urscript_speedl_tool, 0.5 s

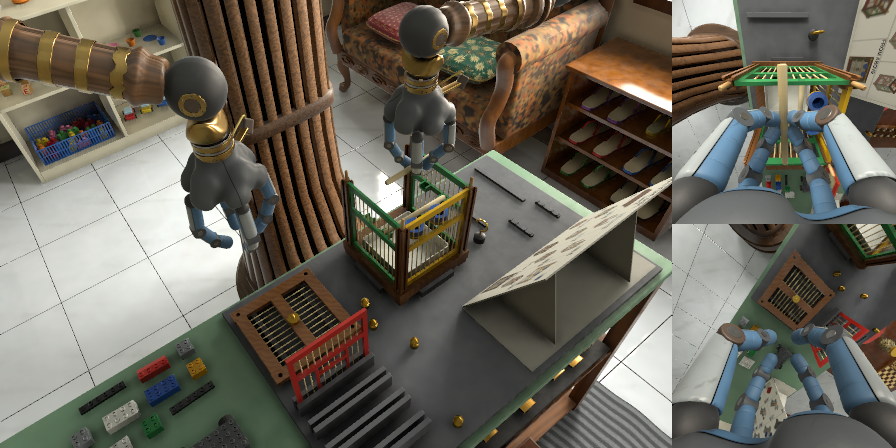R -208 633 580, 0 100 0, 51 0 -86, 37, tips 0 -28 179, 28 0 179, 0 28 179, -28 0 179. L 118 690 803, 1 100 0, 99 -1 -16, 14, tips 0 18 178, 17 -2 177, 2 -16 178, -17 2 177. Base. Camera 973, -5 73 68, 100 7 0

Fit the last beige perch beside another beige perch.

speedl(in_tool([0.000, 0.000, 0.000, 0.00, 0.00, 0.00]), a=5) # right
rq_move(207) # right
set_thumb([0.000, 0.000, 0.000]) # right
set_index([0.000, 0.000, 0.000]) # right
set_middle([0.000, 0.000, 0.000]) # right
set_ring([0.000, 0.000, 0.000]) # right
speedl(in_tool([-0.021, -0.066, 0.020, 0.00, 0.00, 0.00]), a=5) # left
rq_move(254) # left
set_thumb([0.000, 0.000, 0.000]) # left
set_index([0.000, 0.000, 0.000]) # left
set_middle([0.000, 0.000, 0.000]) # left
set_ring([0.000, 0.000, 0.000]) # left
set_base([0.000, 0.000, 0.000])
